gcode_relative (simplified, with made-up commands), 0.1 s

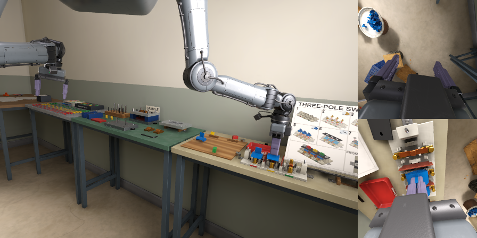R 142 -640 63, 0 0 -100, -82 58 0, 7. L 314 358 237, 10 20 -97, 38 -91 -15, 94. Base. Camera -573 -210 334, 98 -4 -21, -3 -100 5

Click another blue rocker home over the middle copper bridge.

T1 G91 G1 X0.0 Y-0.6 Z-2.3 A0.0 B0.0 C0.0 S0.1
